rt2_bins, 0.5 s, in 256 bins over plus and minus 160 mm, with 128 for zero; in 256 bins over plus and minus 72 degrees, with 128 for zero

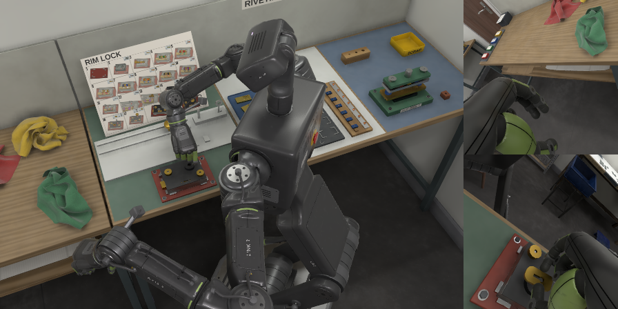R 342 -55 890, 0 -1 -100, -70 71 -1, 9, tips 18 30 107, 18 63 108, 6 45 65, -10 42 57, -22 41 52. L 300 485 1101, 0 -1 -100, -100 0 0, 36, tips 15 -21 125, 24 -72 126, 6 -72 126, -10 -40 66, -22 -39 60. Base. Camera -233 861 2169, 27 -59 -76, -92 -39 -2

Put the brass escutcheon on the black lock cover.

0 121 183 109 127 128 127 255 128 128 128 128 128 128 128 128 128 128 128 128 128 128 128 128 128 128 128 128 128 158 128 128 128 128 128 128 128 128 128 128 128 128 128 128 128 128 128 128
